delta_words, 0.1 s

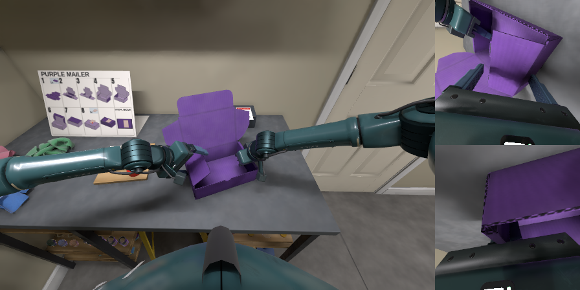R 109 501 442, -16 88 45, -93 1 -35, 9. L -79 420 364, 51 70 50, -68 69 -27, 97. Base. Head 1 43. Camera 520, 0 68 73, 100 0 0

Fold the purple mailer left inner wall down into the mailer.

R right 1 down 16 tipaway 2 close 2 L right 1 down 2 away 2 tipaway 1 ccw 1 close 1 E500499
